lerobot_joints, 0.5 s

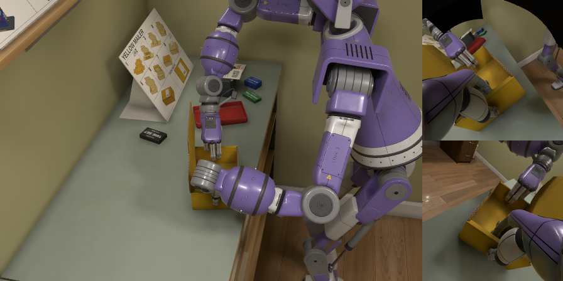R joints 121 10 -135 90 -37 21 118, 428 57 861, 1 -7 -100, -15 99 -7, 7, tips 15 42 123, 23 64 123, 6 64 122, -10 43 56. L joints 30 41 0 100 79 -94 -75, 397 279 860, 5 -1 -100, -6 100 -1, 7, tips 16 -44 123, 24 -67 125, 7 -66 124, -10 -43 55. Torso joints 462. Base. Camera 204 1338 1921, 14 -78 -61, -99 -15 -4
{"right_j1.pos": 121.1, "right_j2.pos": 9.7, "right_j3.pos": -135.5, "right_j4.pos": 90.3, "right_j5.pos": -36.7, "right_j6.pos": 21.4, "right_j7.pos": 117.8, "right_grip.pos": 8, "right_thumb_x.pos": 14.9, "right_thumb_y.pos": 41.8, "right_thumb_z.pos": 123.1, "right_index_x.pos": 22.6, "right_index_y.pos": 64.4, "right_index_z.pos": 123.0, "right_middle_x.pos": 6.2, "right_middle_y.pos": 64.1, "right_middle_z.pos": 122.2, "right_ring_x.pos": -10.1, "right_ring_y.pos": 43.4, "right_ring_z.pos": 55.7, "left_j1.pos": 29.7, "left_j2.pos": 41.3, "left_j3.pos": 0.3, "left_j4.pos": 100.0, "left_j5.pos": 79.2, "left_j6.pos": -94.0, "left_j7.pos": -74.8, "left_grip.pos": 7, "left_thumb_x.pos": 16.1, "left_thumb_y.pos": -44.4, "left_thumb_z.pos": 123.3, "left_index_x.pos": 23.5, "left_index_y.pos": -67.2, "left_index_z.pos": 124.5, "left_middle_x.pos": 6.8, "left_middle_y.pos": -65.9, "left_middle_z.pos": 123.7, "left_ring_x.pos": -10.2, "left_ring_y.pos": -43.4, "left_ring_z.pos": 55.5, "t1.pos": 462.0, "forward.pos": 0.0, "left.pos": 0.0, "turn_left.pos": 0.0}

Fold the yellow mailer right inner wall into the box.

{"right_j1.pos": 121.0, "right_j2.pos": 9.5, "right_j3.pos": -135.5, "right_j4.pos": 90.1, "right_j5.pos": -37.4, "right_j6.pos": 21.1, "right_j7.pos": 118.9, "right_grip.pos": 56, "right_thumb_x.pos": 14.8, "right_thumb_y.pos": 12.5, "right_thumb_z.pos": 124.1, "right_index_x.pos": 23.7, "right_index_y.pos": 87.2, "right_index_z.pos": 125.4, "right_middle_x.pos": 6.2, "right_middle_y.pos": 85.0, "right_middle_z.pos": 124.5, "right_ring_x.pos": -10.1, "right_ring_y.pos": 42.4, "right_ring_z.pos": 60.7, "left_j1.pos": 29.9, "left_j2.pos": 41.3, "left_j3.pos": 0.0, "left_j4.pos": 99.7, "left_j5.pos": 78.9, "left_j6.pos": -94.1, "left_j7.pos": -74.7, "left_grip.pos": 53, "left_thumb_x.pos": 15.1, "left_thumb_y.pos": -14.7, "left_thumb_z.pos": 124.3, "left_index_x.pos": 23.5, "left_index_y.pos": -86.0, "left_index_z.pos": 125.6, "left_middle_x.pos": 6.9, "left_middle_y.pos": -84.7, "left_middle_z.pos": 125.7, "left_ring_x.pos": -10.1, "left_ring_y.pos": -41.0, "left_ring_z.pos": 63.9, "t1.pos": 462.6, "forward.pos": 0.0, "left.pos": 0.1, "turn_left.pos": 0.0}
